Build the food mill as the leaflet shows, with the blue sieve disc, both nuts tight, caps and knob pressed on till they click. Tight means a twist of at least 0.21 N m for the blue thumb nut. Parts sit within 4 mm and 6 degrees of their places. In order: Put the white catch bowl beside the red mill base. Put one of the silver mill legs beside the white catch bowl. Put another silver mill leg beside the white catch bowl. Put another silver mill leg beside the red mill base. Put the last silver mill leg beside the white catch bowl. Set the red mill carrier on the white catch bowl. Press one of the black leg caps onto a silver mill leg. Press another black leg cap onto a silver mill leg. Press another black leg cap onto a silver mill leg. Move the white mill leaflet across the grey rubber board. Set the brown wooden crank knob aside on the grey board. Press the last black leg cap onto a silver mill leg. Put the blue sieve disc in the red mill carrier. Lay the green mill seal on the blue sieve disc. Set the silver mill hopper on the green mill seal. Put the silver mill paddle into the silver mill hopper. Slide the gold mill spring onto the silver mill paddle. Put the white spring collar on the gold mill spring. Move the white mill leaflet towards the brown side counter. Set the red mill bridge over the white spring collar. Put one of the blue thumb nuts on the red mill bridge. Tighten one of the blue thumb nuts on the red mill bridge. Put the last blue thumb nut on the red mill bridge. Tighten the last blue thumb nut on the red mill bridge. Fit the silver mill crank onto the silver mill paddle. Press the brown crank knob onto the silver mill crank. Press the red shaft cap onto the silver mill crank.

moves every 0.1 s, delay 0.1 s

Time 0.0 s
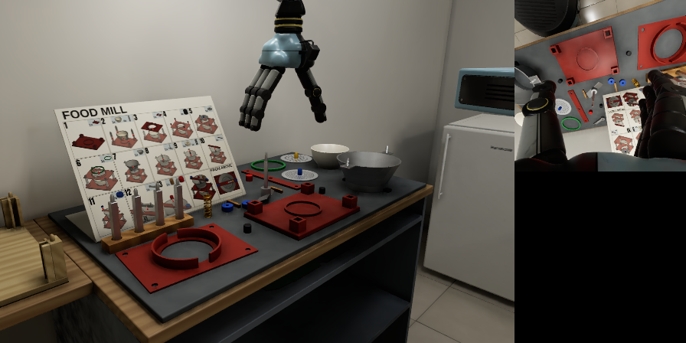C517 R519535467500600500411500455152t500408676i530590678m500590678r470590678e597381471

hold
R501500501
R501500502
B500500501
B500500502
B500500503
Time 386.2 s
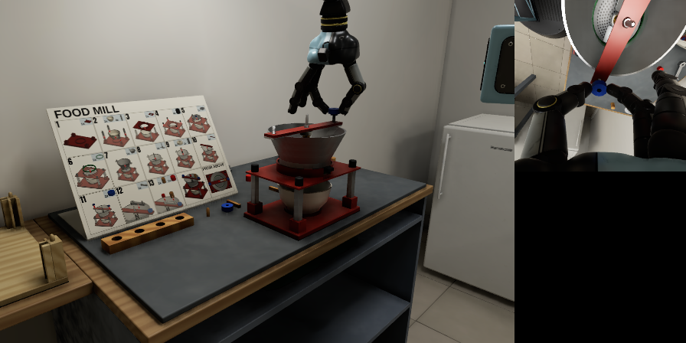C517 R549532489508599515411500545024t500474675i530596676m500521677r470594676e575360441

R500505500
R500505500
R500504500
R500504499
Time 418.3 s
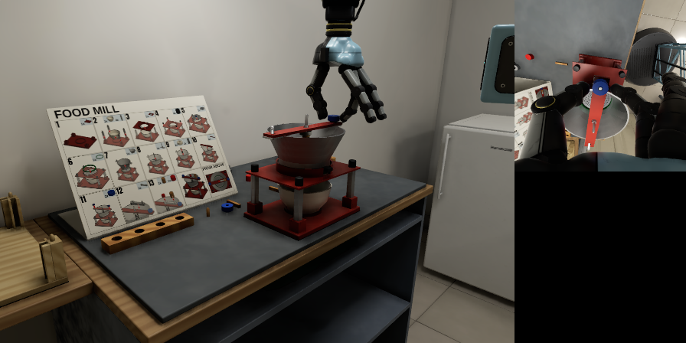C517 R549536490500600500577500437036t500469676i530613666m500528678r470615665e548369428

R500499500500469500500i500511491r500509493
R500500501500461500500r500506495
R500502501500460499500i500503497r500502498
R500501500500461499500i500502499r500501499
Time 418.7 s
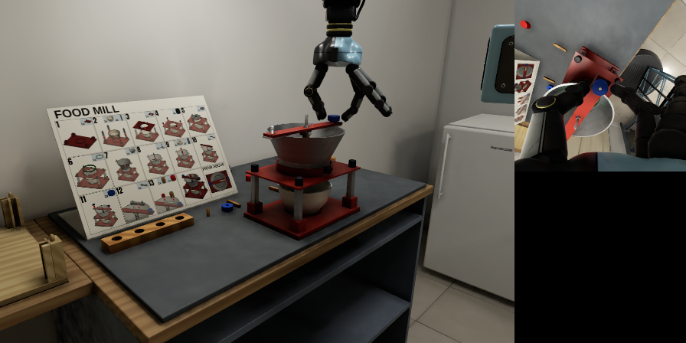C517 R549536490500600501599500485036t500469676i530623657m500528678r470623659e554367432

R500500499499463500500r500503497
R501500500499476500500
R500500501500491500500
hold
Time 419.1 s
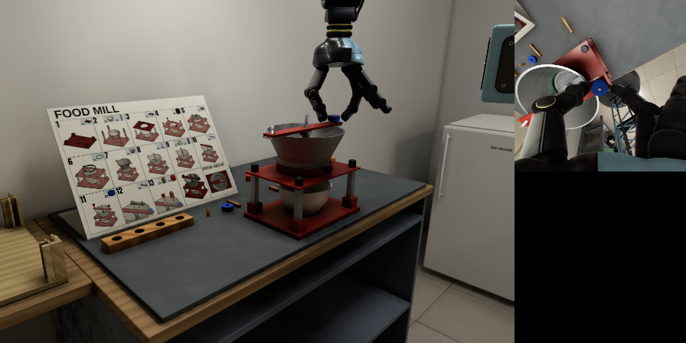C517 R549536490500600500598500522036t500470676i530625657m500528678r470622659e558366436

hold
Rt500503500m500498500r500502498
R500500501t500506500m500495500
R499500501500501500500m500495500
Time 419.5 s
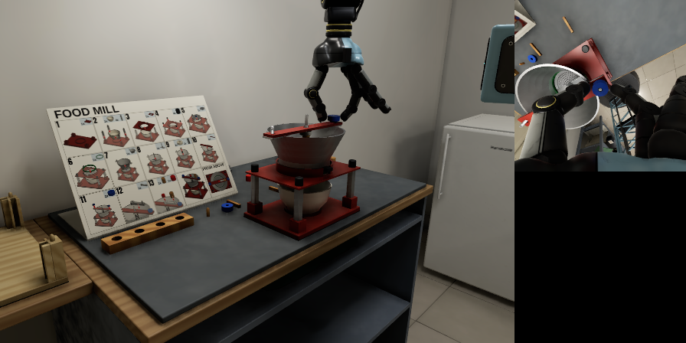C517 R549536490500600500598500521032t500472676i530625657m500527678r470621660e558365436

Rt500506500m500495500r500503497
Rt500506500m500499500
Rt500509497i500498501m500487496r500502498
R501500500500501500500t500516493i500495504m500474489r500499501
R501500500500503500500t500522490i500493506m500464483r500495504
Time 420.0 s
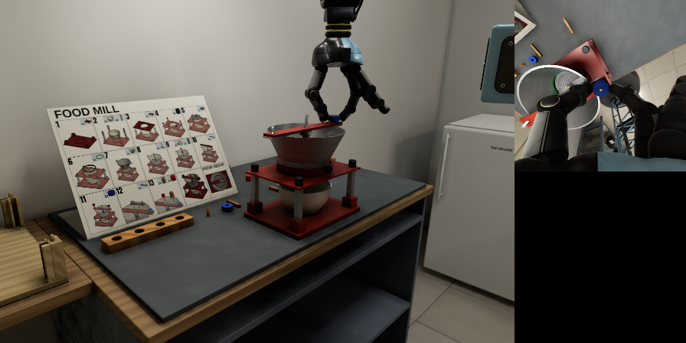C517 R549536490500600500598500520025t500476676i530623658m500525678r470620661e558366436

R501500499500514500500i500492506r500493506
R501499498500527501500t500522490i500492506m500465484r500492506
R502499498500533501500i500492506r500493505
R502500498500532500500t500522491i500492505
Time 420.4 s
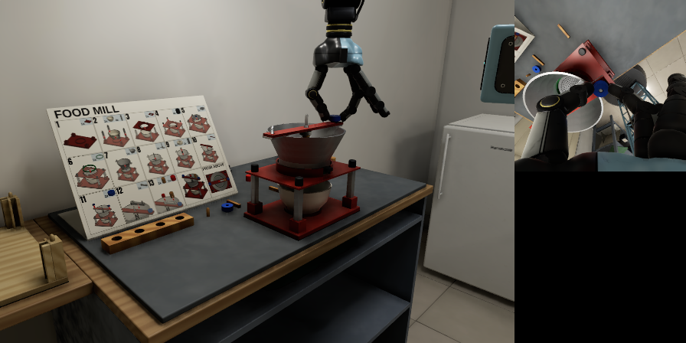C517 R549536490500600500600500493023t500477676i530614665m500523678r470611668e555366433

R501500498500520500500i500492505r500499501
R500500499500507500500i500492505
Ri500492505r500501499
Ri500492505
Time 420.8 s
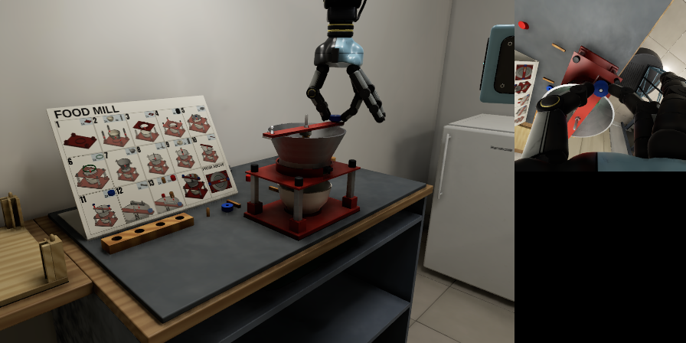C517 R550536489500600500595500468023t500477676i530605671m500523678r470608670e552367431

R499499500500502500500
R499499499500515500500i500497501r500497502
R499500499500528500500
R499500499501534500500
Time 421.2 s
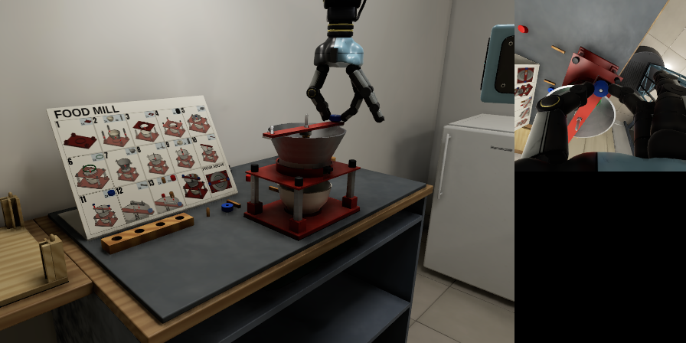C517 R550536489500600500589500454023t500477676i530598675m500523678r470606671e549369429

R500500499501533500500i500497501
R500500499500521501500
hold
R500500500500501500500
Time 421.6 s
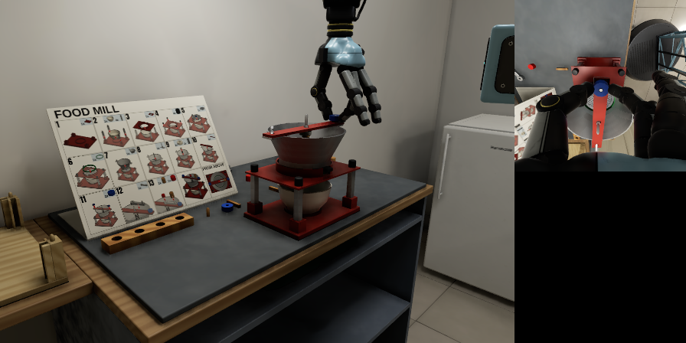C517 R550536489500600500566500425022t500477676i530596676m500523678r470604673e545370426

hold
hold
hold
R500500500500510500500
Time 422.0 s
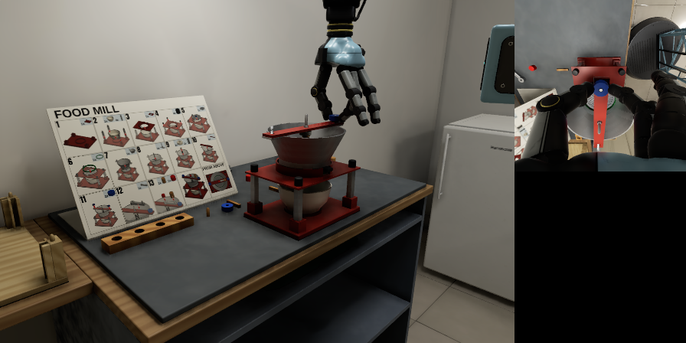C517 R550536489500600500566500425022t500477676i530595676m500523678r470604673e545370426

R499500500500520500500
R499500499500523501500
R499500499500522501500
R500500500500514500500
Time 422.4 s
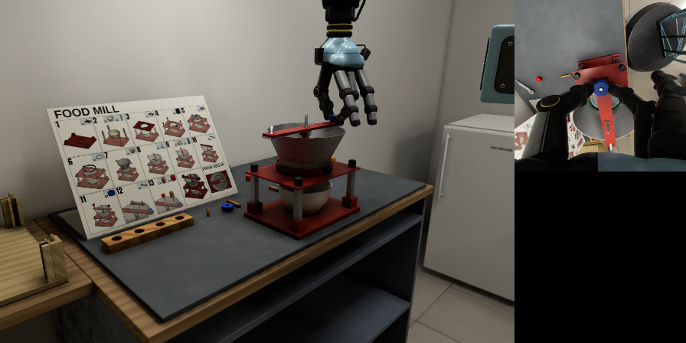C517 R549536489500600500547500412022t500477676i530595676m500523678r470604673e542372424

hold
hold
hold
R500499500501509500500
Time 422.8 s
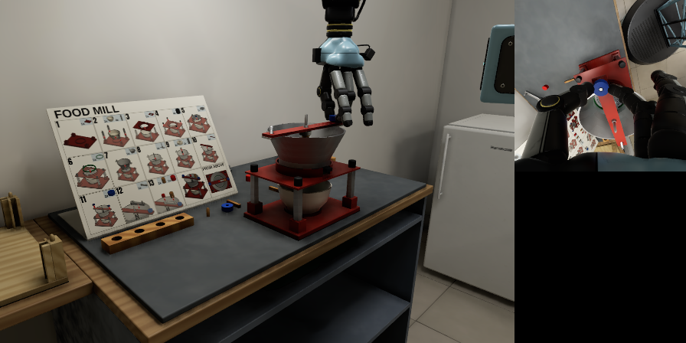C517 R549536489500600500536500407022t500477676i530595676m500523678r470604673e540373423

R499499500501516500500
R499500499500512500500
hold
R500500500
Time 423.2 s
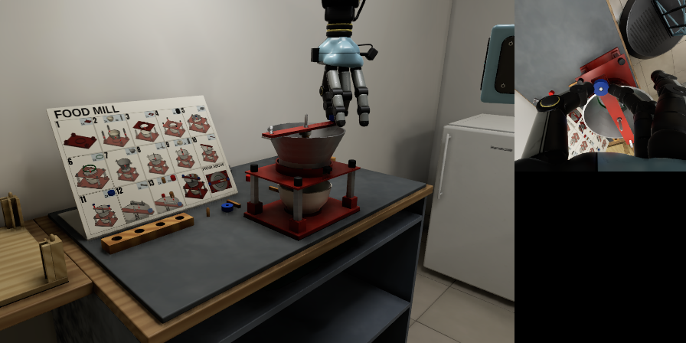C517 R549536489501600500523500403022t500477676i530595676m500523678r470604673e539374421

hold
hold
R499500501500495501500
R498500502500490500500
R498500503500488500500
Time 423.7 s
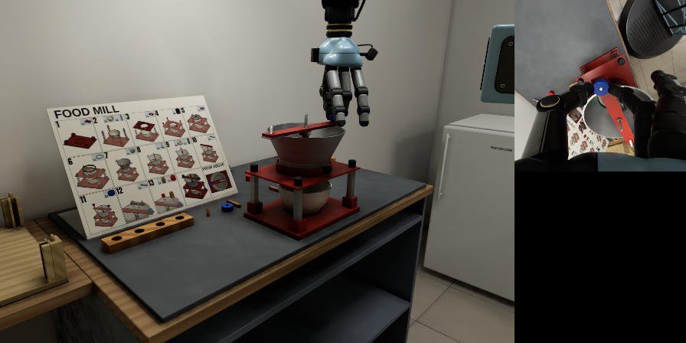C517 R549536489500600500528500404022t500477675i530595676m500523678r470604673e539374422

R497500503501488500500
R499499502501492500500
Rt500520492m500468486
Rt500516494i500499501m500473489
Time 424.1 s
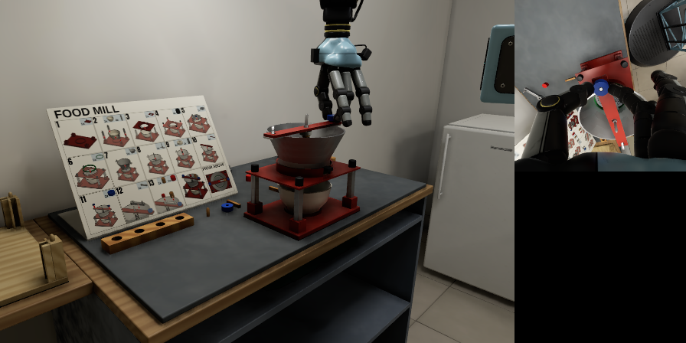C517 R548536490500600500541500409022t500477676i530595676m500523678r470604673e541373423

Rt500518492i500499500m500470487
Rt500521491m500467485r500501499
Rt500522491m500465484
Ri500501500r500500499
R502500500r500498501
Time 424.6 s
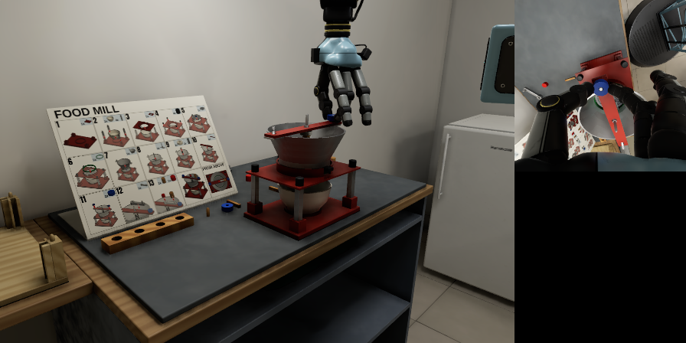C517 R548536490500600500541500409022t500477676i530594676m500523678r470605672e541373423

Rr500496502
R502499500r500494503
hold
hold
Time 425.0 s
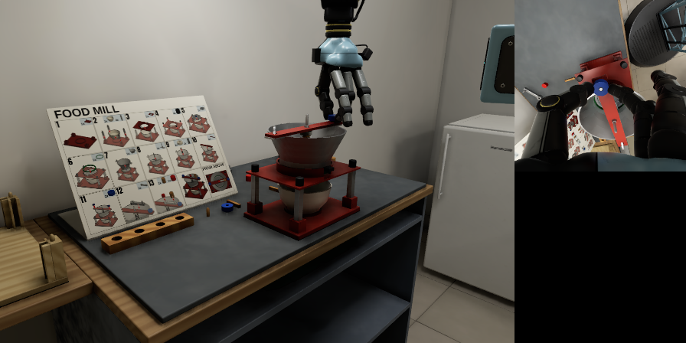C517 R549536490500600500541500409022t500477676i530595676m500523678r470600674e541373423

R500500500r500497501
Rt500517493m500473489
Rt500506498m500491497r500501500
Rt500499500m500500501
Rm500501500
hold
Rt500500499m500500499
Rt500498499m500502499
Rt500492500i500510495m500507500r500508495
Rt500488500i500517491m500510500r500514491
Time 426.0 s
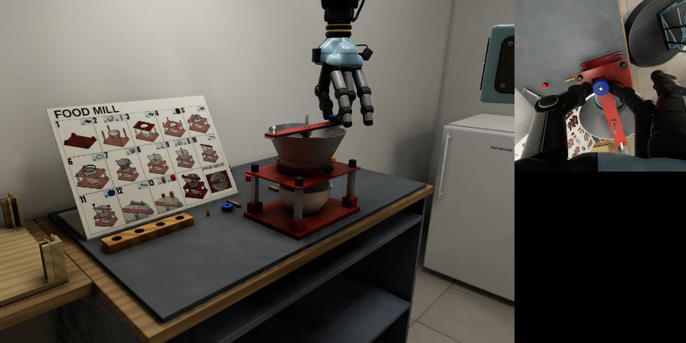C517 R549536490500600501541500409029t500474675i530595676m500526678r470599675e541373423

Rt500492500i500517490m500506500r500520487
Rt500496500i500516489m500502500r500516489
Ri500513490r500512491
R500498500i500511491r500506495
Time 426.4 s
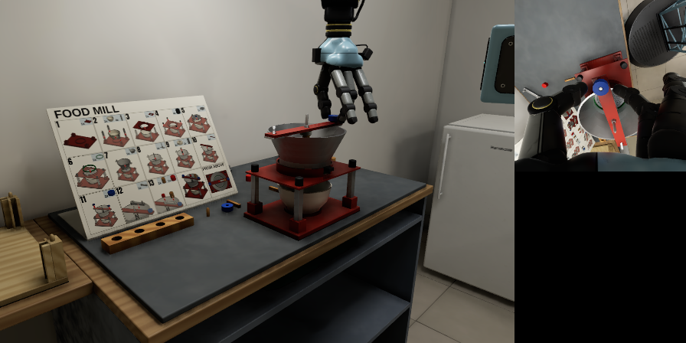C517 R549536490500600501541500409045t500465676i530615665m500533678r470620661e541373423

R500489500i500507494r500504496
R499480500500498500500
R496480499500489500500
R492486498500479499500i500501499
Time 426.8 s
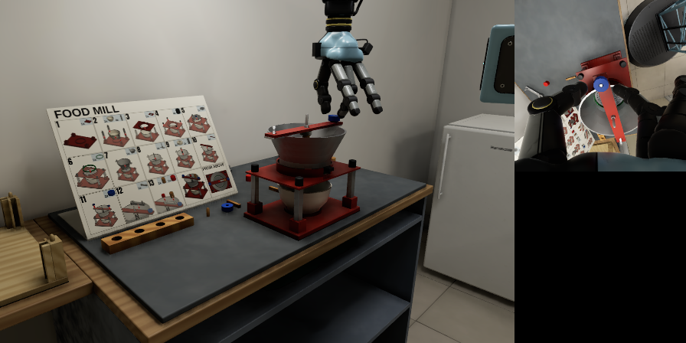C517 R549531490500600501544501410044t500465676i530624658m500533678r470624658e544369419

R489493498500472498500
R488497497501469498500
R488499497501468499500
R488499497501468499500
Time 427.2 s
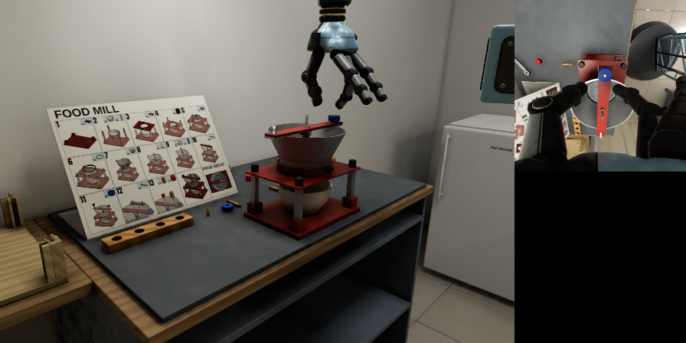C517 R544528489502600502577500437044t500465676i530624657m500533678r470624657e548366418

R488499498501468499500
R487500497502468499500
R488501497502468500500
R488501497501468500500
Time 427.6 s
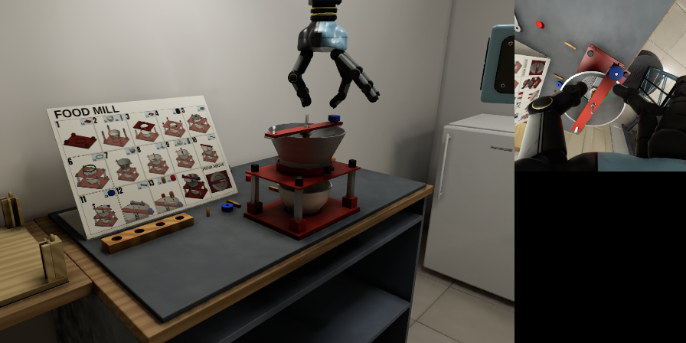C517 R539528488501600505598500481044t500465676i530624657m500533678r470624657e552364420

R488501497501469500500
R488501497502469500500
R488500497502468501500
R489500497501468501500
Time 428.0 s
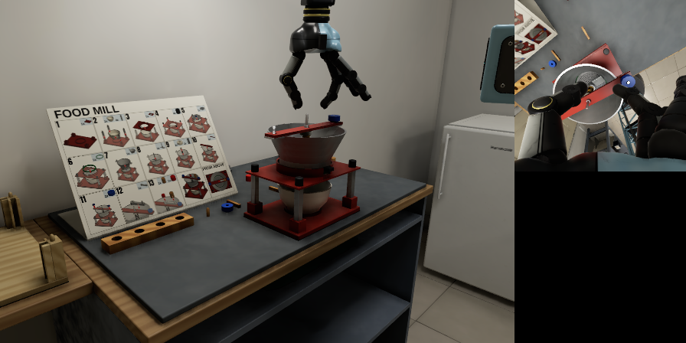C517 R533528486499600507596499529044t500465676i530624657m500533678r470624657e557362423

R489501498501469501500
R488501497501469501500
R488500497501468501500
R489500497501468502500
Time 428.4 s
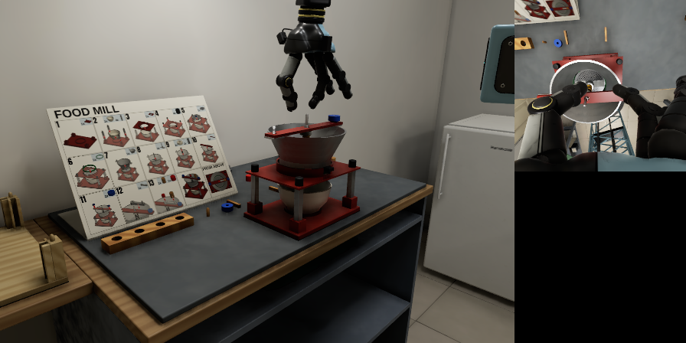C517 R528529485494600507571499571044t500465676i530624657m500533678r470624657e562361429

R489501498500468502500
R489501498500468502500
R489501498500469502500
R489501497500469502500
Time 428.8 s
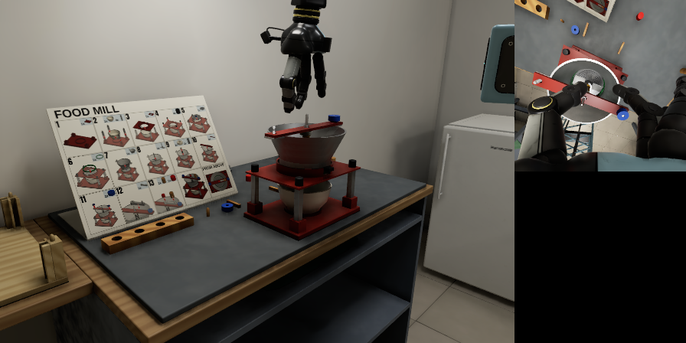C517 R524529484489599504534500594044t500465676i530624657m500533678r470624657e566361434

R488501498500468502500
R488501498500468502500
R488501498499468502500
R488501498499469502500
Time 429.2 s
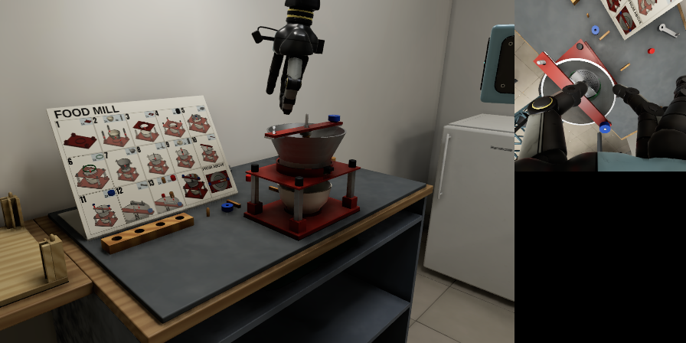C517 R518529483486599498480499598044t500465676i530624657m500533678r470624657e572362445

R488501498499469501500
R488502498499468501500
R488501498499468502500
R489501499499471502500
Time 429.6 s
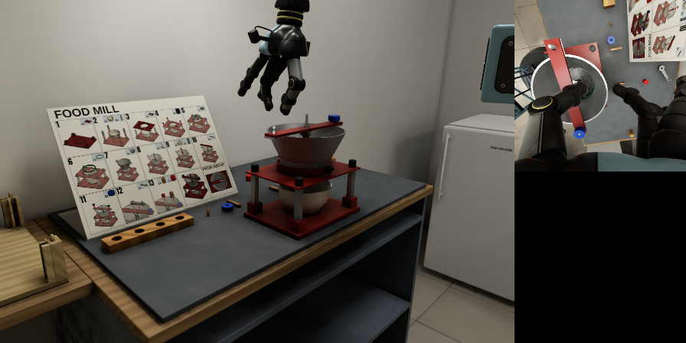C517 R512530481487599490436500577044t500465676i530624657m500533678r470624657e573366452

R494501499499482501500
R497500499499494500500
hold
hold
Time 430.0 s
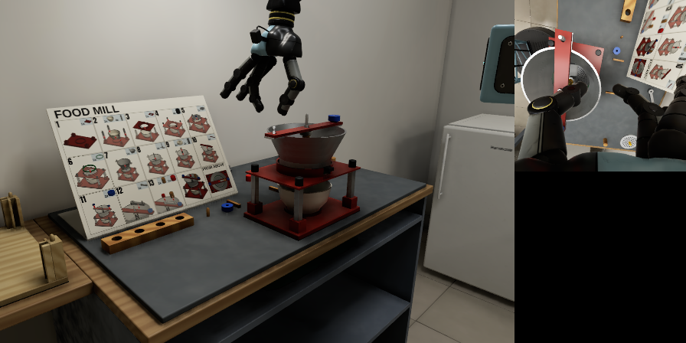C517 R510530481489598486421500561044t500465676i530624657m500533678r470624657e574367455

R495501500499487500500
R490501499499473501500
R487501498499468501500
R487501498499468500500e498513518
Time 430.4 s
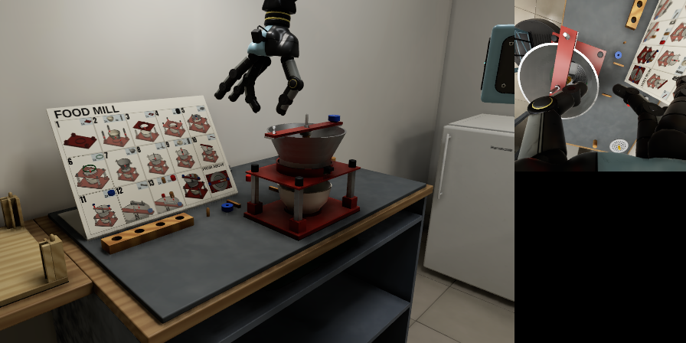C517 R507530480492598483408500539044t500465676i530624657m500533678r470624657e573370460

R487501497498468500500e496514518
R487501498498468500500
R487501498498468500500
R487502497498468500500
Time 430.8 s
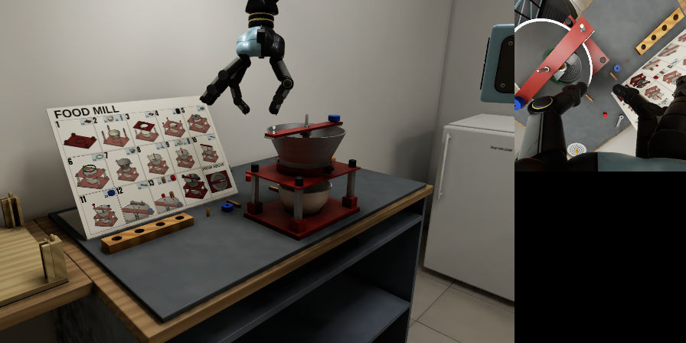C517 R502531479502598479400500490044t500465676i530624657m500533678r470624657e570376466

R487501497499469500500
R487501497499469499500
R486501496499468499500
R486502496499468499500
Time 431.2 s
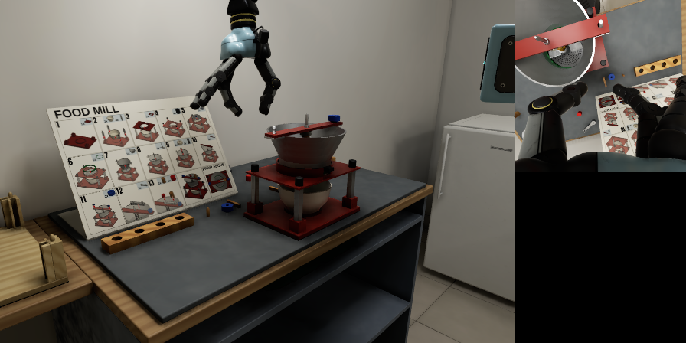C517 R497531478513597480417499445044t500465676i530624657m500533678r470624657e565382470

R487501496499468498500
R488501496499468498500
R487501496500469499500
R487502496500469499500
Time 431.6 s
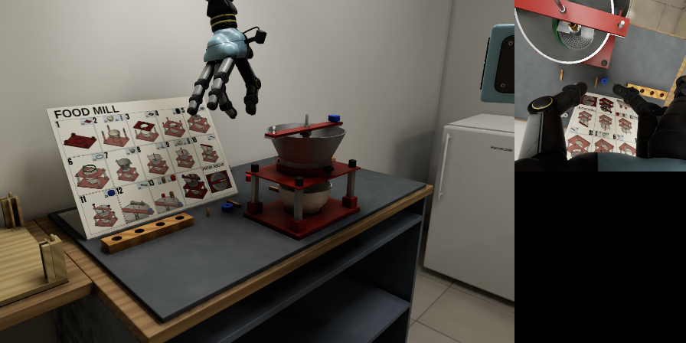C517 R491532476523596487453499412044t500465676i530624657m500533678r470624657e558387471

R487503496500468498500
R487506496500468498500
R487510496501468498500
R489515496501468498500e485513500
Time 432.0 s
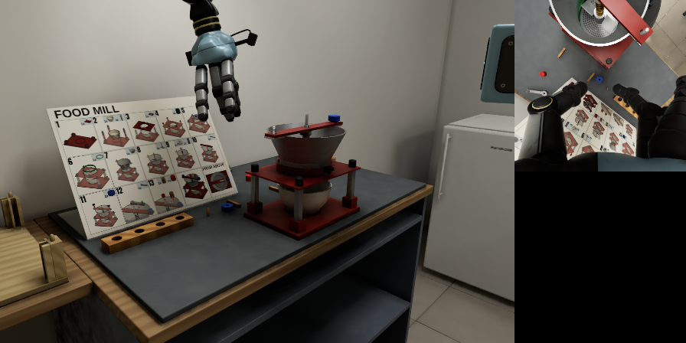C517 R486533475528596497493499400044t500465676i530624657m500533678r470624657e553390470

R489525495501469499500
R489536496501471499500
R492546497501480499500
R496551498501489500500
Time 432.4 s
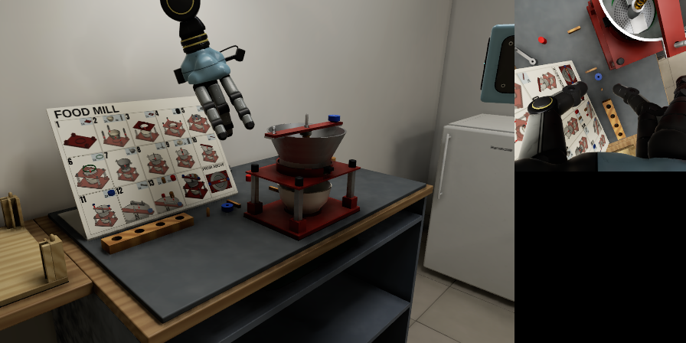C517 R482543474529595511539499408044t500465676i530624657m500533678r470624657e545398470

R499554499
R501554499500499501500e481536508
R500552500
R500546500
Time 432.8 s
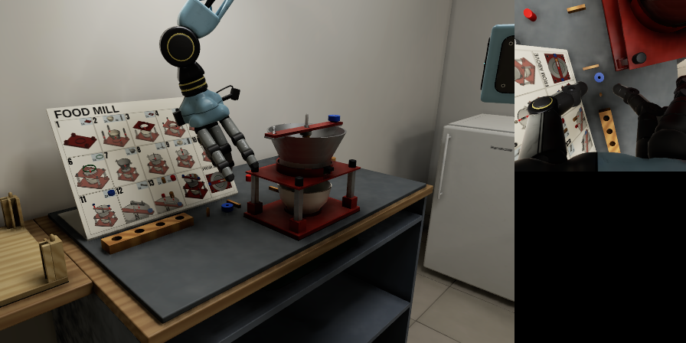C517 R480569473528595514549499413044t500465676i530624657m500533678r470624657e534417473

R501535500
R501524499
R501513500
R500505501
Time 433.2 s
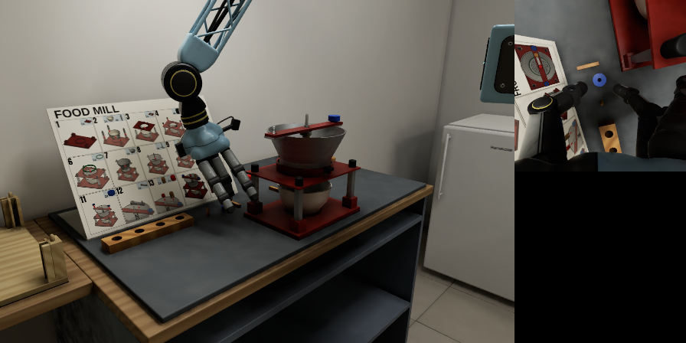C517 R480583473528595514548499412044t500465676i530624657m500533678r470624657e530425473

hold
hold
hold
R503508502
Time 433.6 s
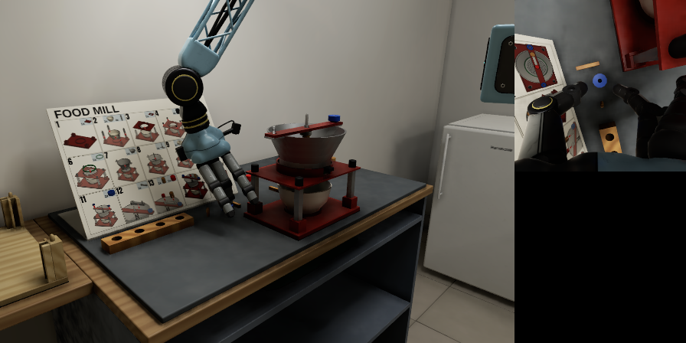C517 R480584473527595514548499412044t500465676i530624657m500533678r470624657e530425474

R505515504
R505517504
R503514503
R502508501
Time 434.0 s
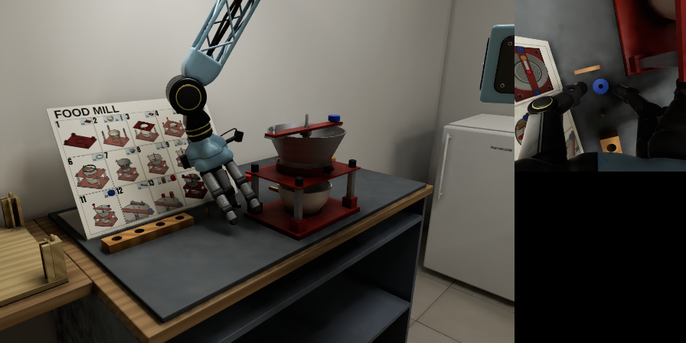C517 R482590475527595514548499412044t500465676i530624657m500533678r470624657e528429475

hold
hold
R501500499t500501500m500499500
R501499499t500504500m500496500
hold
